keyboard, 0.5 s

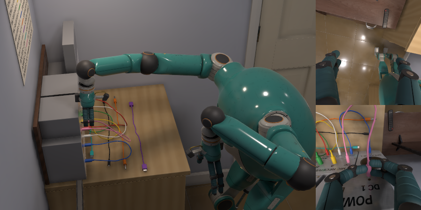R -286 1081 1395, -4 100 -8, 17 -8 -98, 3, tips 0 -10 129, 12 10 130, -12 11 131. L 155 1043 1063, 0 100 0, -32 0 95, 126, tips 0 75 145, 12 -74 147, -12 -74 147. Base. Camera 1305, -1 58 81, 100 1 0

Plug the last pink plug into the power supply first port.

R> a11 s1 x3 thumb 0 3 -3 index 0 -2 -1 middle 0 -3 -2
